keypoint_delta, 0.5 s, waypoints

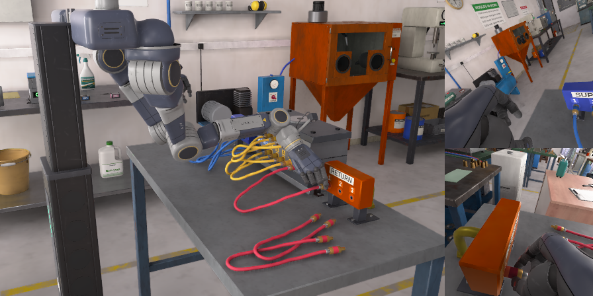R 308 513 1237, 45 89 13, 28 0 -96, 1, tips 11 38 123, 15 63 126, 7 45 63, -10 43 56, -22 42 51. L -148 357 1806, 37 91 20, -36 34 -87, 19, tips 15 -23 124, 15 -71 126, 7 -44 74, -10 -41 66, -22 -39 59. Base. Camera 1445, 0 31 95, 100 0 0

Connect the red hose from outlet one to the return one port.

R498501490497499507498499517t508531484i508462480m500500500r500500500l501500501 L502501502499502495502499503t500500500i500500500m500500500r500500500l500500500 B500500501
